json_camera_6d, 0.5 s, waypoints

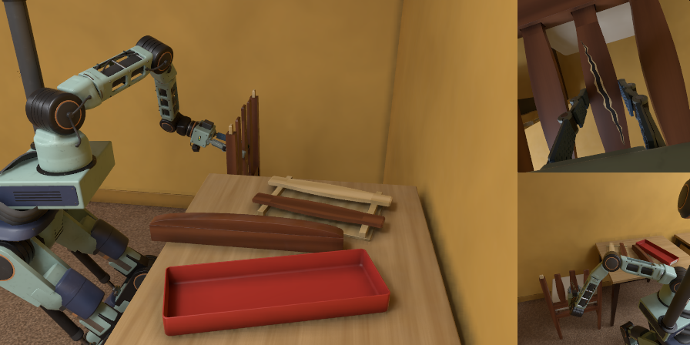R -63 -86 1716, 93 38 0, 18 -43 89, 55. Base. Camera 1376, -2 -90 -43
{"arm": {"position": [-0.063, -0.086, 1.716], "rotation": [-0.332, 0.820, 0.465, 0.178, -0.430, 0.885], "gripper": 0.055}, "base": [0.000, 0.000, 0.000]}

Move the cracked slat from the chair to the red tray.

{"arm": {"position": [-0.064, -0.118, 1.701], "rotation": [-0.331, 0.822, 0.463, 0.178, -0.427, 0.886], "gripper": 0.045}, "base": [0.000, 0.000, 0.000]}
